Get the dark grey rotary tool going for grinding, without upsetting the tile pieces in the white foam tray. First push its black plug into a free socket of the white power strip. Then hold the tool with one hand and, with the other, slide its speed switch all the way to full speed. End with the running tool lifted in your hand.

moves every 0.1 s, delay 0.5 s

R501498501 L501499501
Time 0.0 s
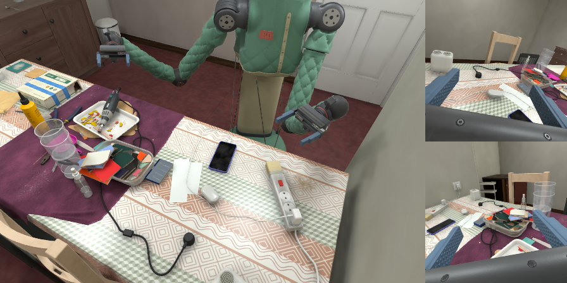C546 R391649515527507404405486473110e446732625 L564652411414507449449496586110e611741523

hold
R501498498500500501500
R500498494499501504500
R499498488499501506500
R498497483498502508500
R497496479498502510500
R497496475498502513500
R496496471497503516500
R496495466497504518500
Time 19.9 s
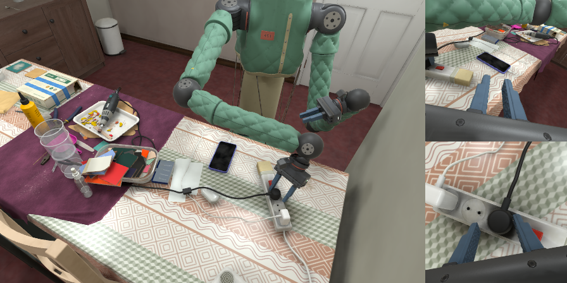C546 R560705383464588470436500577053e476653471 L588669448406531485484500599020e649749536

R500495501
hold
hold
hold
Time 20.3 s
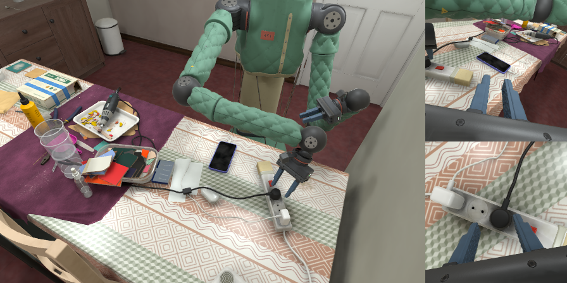C546 R561696384464588470436500577053e476649470 L588669448406531485484500599020e649749535

hold
R498498502
hold
R498499501
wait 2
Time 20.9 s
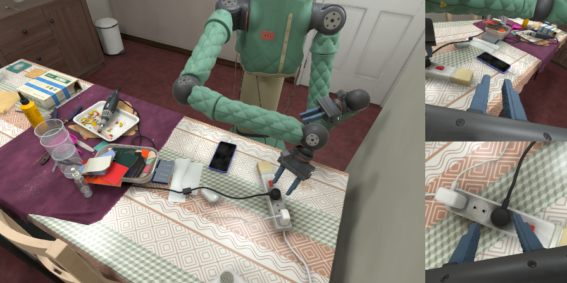C546 R561696384464588470436500577053e476648470 L588669448406531485484500599020e649749535

hold
R496488506
R490477512
R480468518e477477505
R471467524e468467508
R462473528e460477515
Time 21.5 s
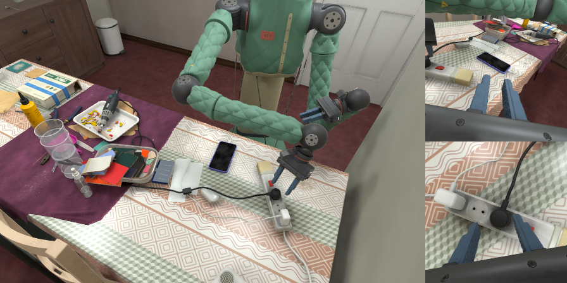C546 R561696384464588470436500577053e475648470 L588669448406531485484500599020e649749535

R456485530e458492520
R454494529
R452495530
R452496530
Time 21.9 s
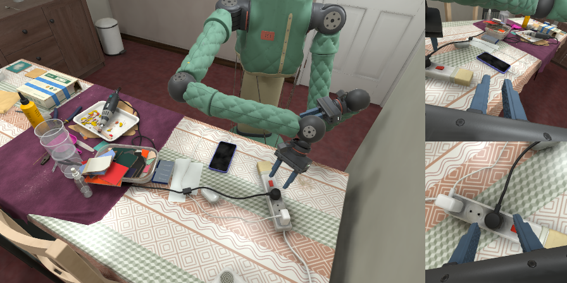C546 R557688388464588470436500577053e469644471 L588669448406531485484500599020e649749536

R453496530
R452496530
R455496529
R454496529e462496536
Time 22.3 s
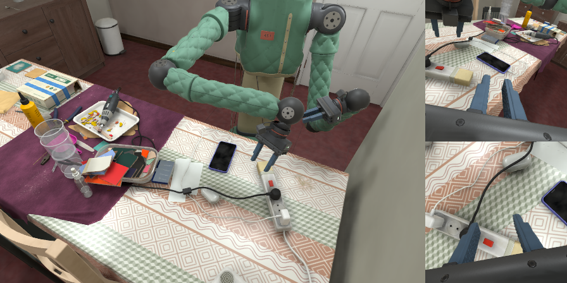C546 R540681400464588470436500577053e451636480 L588669448406531485484500599020e649749535

R453496529
R455495529
R455495529
R453495529
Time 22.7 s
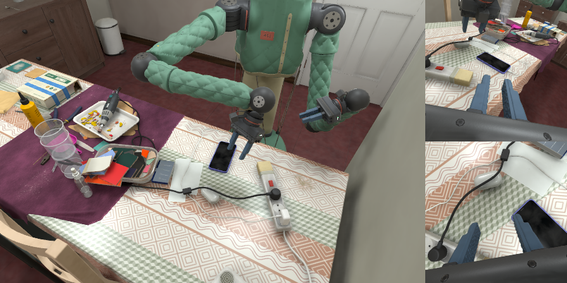C546 R519680412464588470436500577053e431636494 L588669448406531485484500599020e649749535

R454496529e470493545
R455496529
R455495530
R454496530
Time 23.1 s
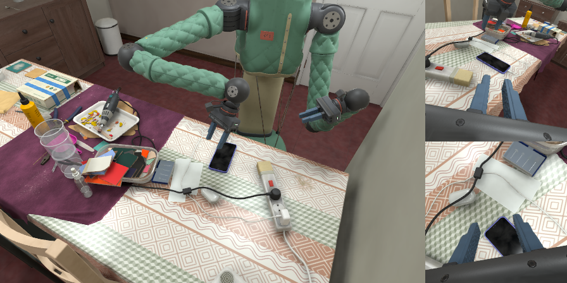C546 R499679424464588470436500577053e415634511 L588669448406531485484500599020e649750535

R454496529
R454495529
R454495529500500500500
R454496530500499500500e485489556
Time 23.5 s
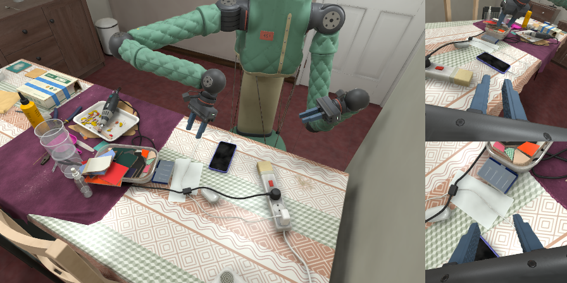C546 R479677436464588470436500577053e401632532 L588669448406531485484500599020e649750535

R455497529501498499500
R455498528502497498500
R454500529502496497503
R456500528502494497500
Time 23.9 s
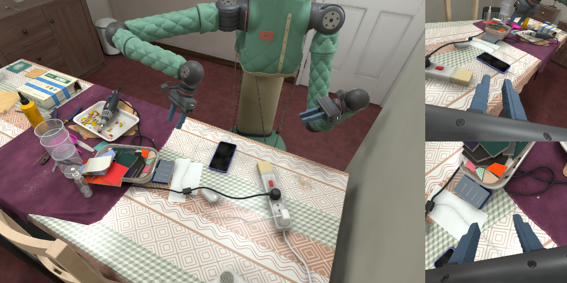C546 R459676448464588470436500577053e391630555 L588669448406531485484500599020e649750535

R455500528503493496504
R456502528503491495500
R456503528503490494503
R457504528504489493500
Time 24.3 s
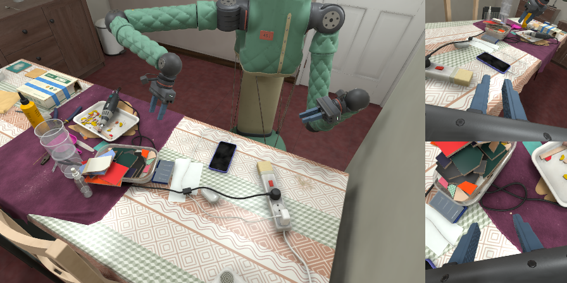C546 R439676461466589470434500575053e386626581 L588669448406531485484500599020e649750535

R457505527505487492504
R458505526506486491500
R460506525506485491503e504498521
R462506525506485491500e503501515
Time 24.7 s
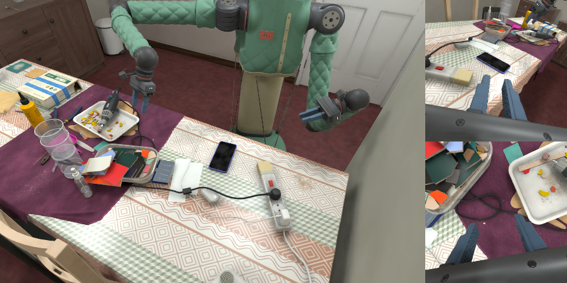C546 R417677474477593470425502566061e386621611 L588669448406531485484500599020e649750535

R462506525505485491504e502502509
R461506526506484491500
R461507527506484491503
R464506525506485491500
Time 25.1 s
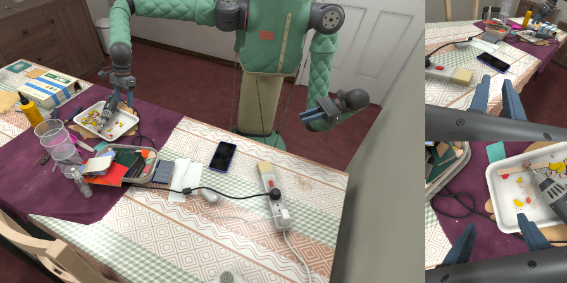C546 R399680485494597475414508551068e388618625 L588669448406531485484500599020e649749535

R466505523505487492500
R474503518504490494500
R483501513503493496500
R492499507502496498500
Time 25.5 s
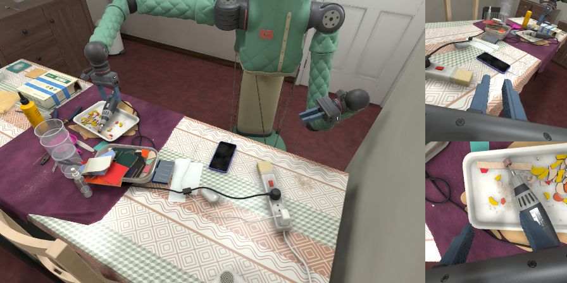C546 R384683494510598483407516534072e389618630 L588669448406531485484500599020e649749536

hold
R501498501
hold
hold
